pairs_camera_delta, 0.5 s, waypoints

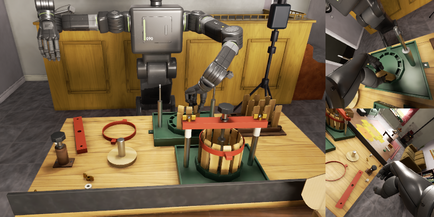R -439 -217 1051, 0 88 47, 32 44 -84, 30, tips 15 24 124, 21 69 125, 4 69 125, -12 70 122, -28 72 109. L 151 -2 1132, -2 90 44, 52 39 -76, 20, tips 15 -29 125, 24 -64 125, 7 -64 126, -10 -41 60, -22 -41 54. Base. Camera 674, 0 -89 -46

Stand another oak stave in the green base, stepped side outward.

R: position x=+0 y=+0 z=+0 grip=+1 thumb thumb_x=+0 thumb_y=+0 thumb_z=+0 index index_x=+0 index_y=-1 index_z=+0 little little_x=+0 little_y=+0 little_z=+0 | L: position x=+6 y=-38 z=-18 rotation rx=+0.1 ry=-2.9 rz=-1.6 grip=+1 thumb thumb_x=+0 thumb_y=+0 thumb_z=+0 index index_x=+0 index_y=+0 index_z=+0 middle middle_x=-1 middle_y=+0 middle_z=-1 ring ring_x=+0 ring_y=+0 ring_z=+6 little little_x=+1 little_y=+2 little_z=+5 | base forward=+0 left=+0 turn_left=+0.0
